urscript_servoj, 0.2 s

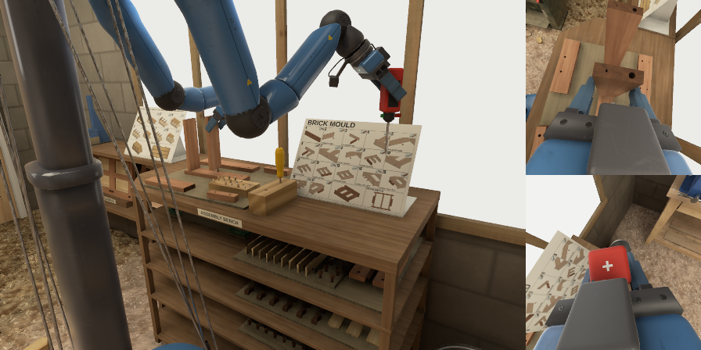R joints 5 12 119 -24 -92 25, 576 -349 384, 54 -45 -71, -64 -77 0, 46. L joints 4 22 75 -46 -102 93, 529 405 231, -18 69 -70, 97 26 1, 63. Torso joints 845. Base. Camera -261 -782 455, 63 72 -30, 74 -67 -3
servoj([0.0871, 0.2174, 2.0734, -0.4150, -1.6107, 0.4424]) # right
rq_move(130) # right
servoj([0.0741, 0.3830, 1.3095, -0.7977, -1.7858, 1.6208]) # left
rq_move(83) # left
set_torso([0.845])
set_base([0.000, 0.000, 0.0000])

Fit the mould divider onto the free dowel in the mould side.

servoj([0.0852, 0.2176, 2.0756, -0.4167, -1.6130, 0.4426]) # right
rq_move(156) # right
servoj([0.0755, 0.3827, 1.2748, -0.7939, -1.7598, 1.6445]) # left
rq_move(110) # left
set_base([0.000, 0.000, 0.0002])
